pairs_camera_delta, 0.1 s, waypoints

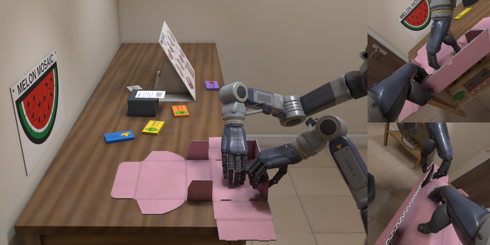R 164 149 1256, -1 91 41, 0 41 -91, 76, tips 15 1 124, 21 92 125, 4 92 125, -12 92 122, -28 94 108. L 224 166 1153, -18 88 44, 97 22 -6, 16, tips 15 -36 121, 21 -63 123, 4 -70 123, -12 -74 122, -28 -75 110. Base. Camera 1464, -1 -91 -42

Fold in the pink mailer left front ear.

R: position x=+1 y=+16 z=+8 rotation rx=+0.3 ry=+0.6 rz=-0.7 grip=-2 thumb thumb_x=+1 thumb_y=+6 thumb_z=+1 index index_x=+0 index_y=+0 index_z=+0 middle middle_x=-1 middle_y=+8 middle_z=+2 ring ring_x=+0 ring_y=+0 ring_z=+0 little little_x=+0 little_y=+1 little_z=+0 | L: position x=-2 y=-2 z=+3 rotation rx=+0.0 ry=+0.2 rz=+0.6 grip=-16 thumb thumb_x=+3 thumb_y=-18 thumb_z=-7 index index_x=-1 index_y=+10 index_z=-3 middle middle_x=+0 middle_y=+7 middle_z=-1 ring ring_x=+0 ring_y=+7 ring_z=+0 little little_x=+0 little_y=+6 little_z=+0 | base forward=+1 left=+0 turn_left=+0.0
